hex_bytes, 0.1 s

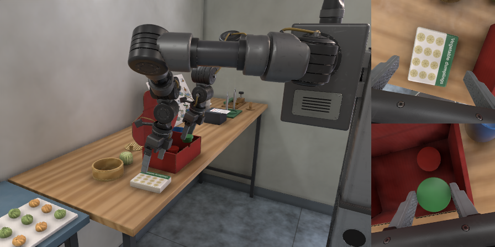R 13 441 1199, -30 94 16, 47 0 88, 56. L -111 454 939, -25 96 10, 39 0 92, 110. Base. Camera 549, 0 31 95, 100 -2 0

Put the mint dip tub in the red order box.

7DC7FF8B380080080094C7EB8048AD800800800000800800800
